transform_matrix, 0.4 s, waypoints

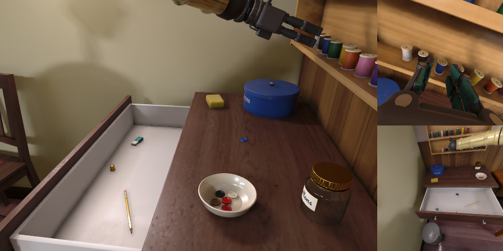R 1139 -510 1162, 73 -60 -34, -63 -77 0, 39. Camera 437 -906 1260, 54 71 -45, 80 -61 0
matrix: 0.267 -0.633 0.727 1.139 -0.216 -0.774 -0.595 -0.510 0.939 0.002 -0.344 1.162; gripper: 0.039

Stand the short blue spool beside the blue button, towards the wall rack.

matrix: 0.265 -0.630 0.730 1.182 -0.214 -0.776 -0.593 -0.548 0.940 0.001 -0.340 1.152
